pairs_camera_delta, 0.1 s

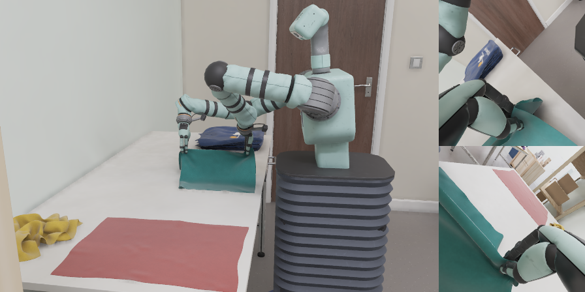R -141 19 1682, -1 97 25, -10 25 -96, 0, tips 13 34 104, 18 41 105, 4 41 105. L 117 27 1654, -1 97 26, -11 25 -96, 0, tips 11 -32 104, 18 -40 105, 4 -42 105. Base. Camera 1359, 0 -97 -25

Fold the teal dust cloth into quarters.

R: position x=-1 y=-26 z=-5 rotation rx=-0.5 ry=+0.4 rz=+0.1 thumb thumb_x=+6 thumb_y=+38 thumb_z=-25 index index_x=-3 index_y=-27 index_z=-17 middle middle_x=+0 middle_y=-14 middle_z=-8 | L: position x=-1 y=-26 z=-7 rotation rx=+0.0 ry=+0.7 rz=+0.1 thumb thumb_x=+8 thumb_y=-39 thumb_z=-25 index index_x=-4 index_y=+26 index_z=-17 middle middle_x=+1 middle_y=+14 middle_z=-9 | base forward=+0 left=+0 turn_left=+0.0
